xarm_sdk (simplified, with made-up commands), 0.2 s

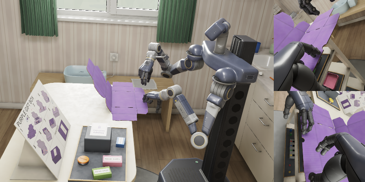R 372 -208 924, 5 6 -100, 61 79 8, 50, tips 15 14 125, 24 79 125, 6 79 125, -10 40 66, -21 39 60. L 373 -32 842, 15 -24 -96, -54 79 -28, 92, tips 15 5 125, 24 -101 126, 7 -102 126, -10 -40 66, -22 -40 59. Base. Camera 865 1623 1747, -21 -88 -43, -98 20 7
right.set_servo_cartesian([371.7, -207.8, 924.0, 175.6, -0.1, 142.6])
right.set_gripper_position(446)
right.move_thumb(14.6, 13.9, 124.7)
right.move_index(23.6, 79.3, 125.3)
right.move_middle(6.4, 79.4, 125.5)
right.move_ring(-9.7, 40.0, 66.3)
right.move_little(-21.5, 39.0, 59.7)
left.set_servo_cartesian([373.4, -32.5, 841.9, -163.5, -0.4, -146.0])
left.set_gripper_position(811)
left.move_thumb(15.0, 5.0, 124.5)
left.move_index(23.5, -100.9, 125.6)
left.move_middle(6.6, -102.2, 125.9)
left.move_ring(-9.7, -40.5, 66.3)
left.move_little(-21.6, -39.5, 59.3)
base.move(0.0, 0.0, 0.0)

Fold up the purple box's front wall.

right.set_servo_cartesian([409.9, -200.1, 922.7, 176.7, 0.1, 145.6])
right.set_gripper_position(445)
right.move_thumb(14.6, 14.4, 124.9)
right.move_index(23.5, 78.8, 125.3)
right.move_middle(6.3, 79.1, 125.6)
right.move_ring(-9.7, 40.0, 66.4)
right.move_little(-21.3, 39.0, 59.8)
left.set_servo_cartesian([373.3, -40.6, 863.3, -155.4, -0.2, -148.9])
left.set_gripper_position(630)
left.move_thumb(15.0, -6.0, 124.5)
left.move_index(23.5, -88.9, 125.6)
left.move_middle(6.6, -92.2, 124.9)
left.move_ring(-9.8, -40.3, 66.6)
left.move_little(-21.4, -39.5, 59.1)
base.move(0.1, -0.2, 0.0)
